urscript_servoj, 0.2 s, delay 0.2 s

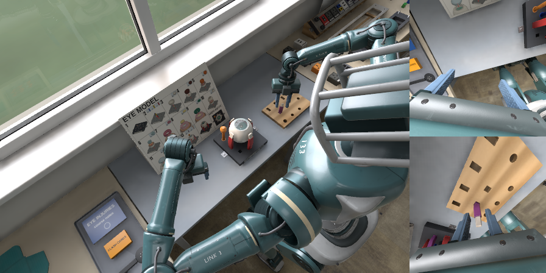R joints 105 57 -122 111 -72 69 89, 381 -237 70, -19 19 -96, -70 -71 0, 34. L joints 115 81 -98 130 -77 99 22, 319 316 213, 0 0 -100, -48 -88 0, 100. Torso joints 345. Base. Camera 15 417 970, 45 -27 -85, -63 -77 -9
servoj([1.8304, 0.9984, -2.1287, 1.9290, -1.2641, 1.1963, 1.5620]) # right
rq_move(177) # right
servoj([1.9984, 1.4057, -1.7150, 2.2714, -1.3396, 1.7330, 0.3834]) # left
rq_move(23) # left
set_torso([0.345])
set_base([0.000, 0.000, 0.0000])

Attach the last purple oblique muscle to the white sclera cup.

servoj([1.8140, 0.9953, -2.1327, 1.9253, -1.2772, 1.1791, 1.5616]) # right
set_base([0.000, 0.000, 0.0001])
